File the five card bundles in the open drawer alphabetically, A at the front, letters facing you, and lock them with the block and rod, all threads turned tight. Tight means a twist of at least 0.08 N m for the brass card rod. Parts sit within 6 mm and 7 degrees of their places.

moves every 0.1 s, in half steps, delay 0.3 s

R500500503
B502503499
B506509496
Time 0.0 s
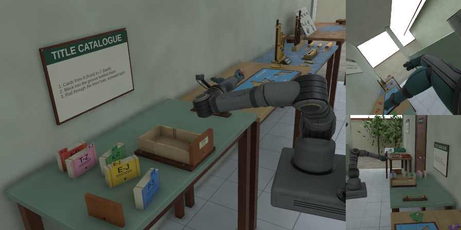C523 R539588539498498600598480501081t513490603i518589604m503590605e583580458

B512519493
B519528490
B525536486
B529543483
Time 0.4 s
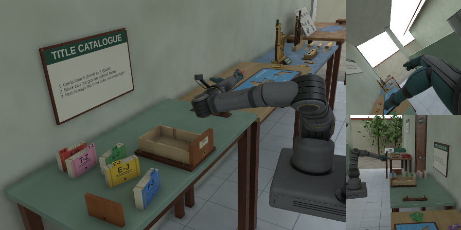C523 R538588538499498600598480501081t513490603i518589604m503590605e581580457

B533549481
B536552480
B538555479
B538556479
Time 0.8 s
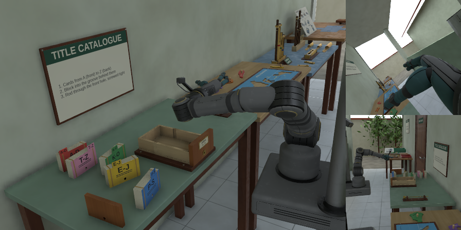C523 R522588532503498600598480496081t513490603i518589604m503590605e564580449

B537555479
B536552480
B533548481
B529542483
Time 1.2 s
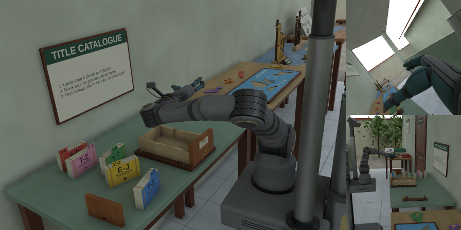C523 R500588523510498600598480490081t513490603i518589604m503590605e537580439

B524535486
B518527490
B512518493
B506509496
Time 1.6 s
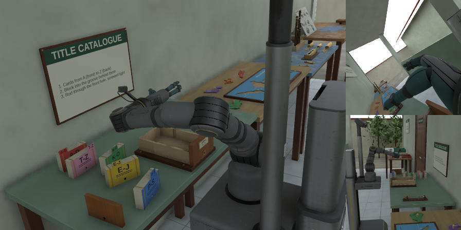C523 R481588518515498599597480485081t513490603i518589604m503590605e513580431

hold
hold
hold
hold
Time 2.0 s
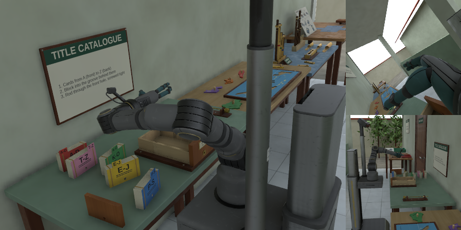C523 R475588516517498599597480483081t513490603i518589604m503590605e503580429

hold
hold
R493502504498492494500t500501500i500499500m500499500
R482506507495484485500t500506501i500494501m500493500
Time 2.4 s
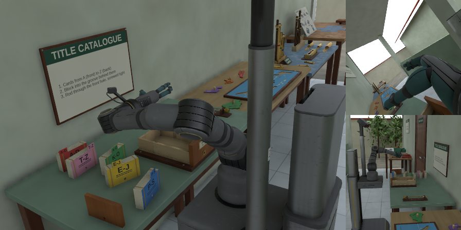C523 R475588516517498599597480483081t513490603i518589604m503590605e503580428

R474510509493474477500t500511501i500488501m500488500
R466512513494470471500t500515501i500486501m500488500
R461514513492466470500t500513500i500488500m500488500
R458516515491464468500t500511500i500490500m500488500
R458516515490462467500t500509500i500494500m500496500
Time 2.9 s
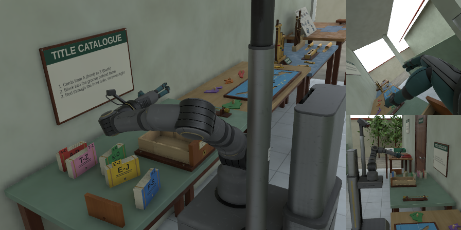C523 R473589517510499599596474490076t513495604i518583605m503584605e504579428

R458516515491462465500t500503500i500499500m500499500
R456516514491462465500t500503500i500498500m500499500
R455516515491462468500t501516498i500490499m500493499
R456516517491464468500t499500500i500499500m500498500
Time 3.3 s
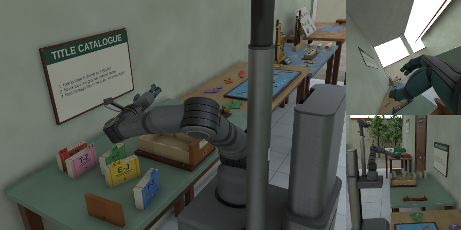C523 R466591519492503600590458509048t513510605i518569606m503570605e507578427

R456516517490464467500t500497500i500501500m500499500
R456518517490464467500
R456518517490462467500
R456518517490462467500
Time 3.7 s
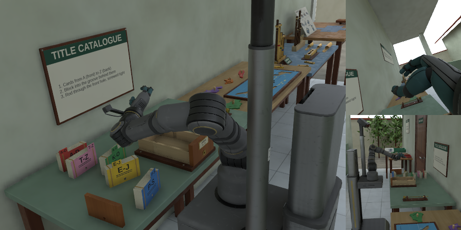C523 R458594521473511596578444528033t513519604i518563605m503567605e511576427

R455518515490464467500
R453520516490464467500
R452520518488464465500
R452520518490464464500
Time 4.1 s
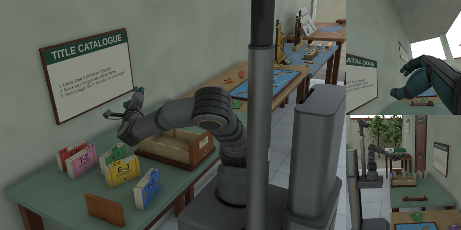C523 R451597523458522588559433545044t513511604i518567605m503568605e514573428

R452522518488464465500
R449524517488464465500
R448526519488464465500
R445526519488466465500
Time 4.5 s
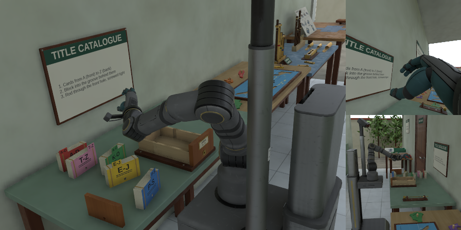C523 R443600525447536577536427558044t513511604i518567605m503568605e516570431

R443526520488466465500
R440528520488466465500
R439530521488466465500
R437534522487466464500
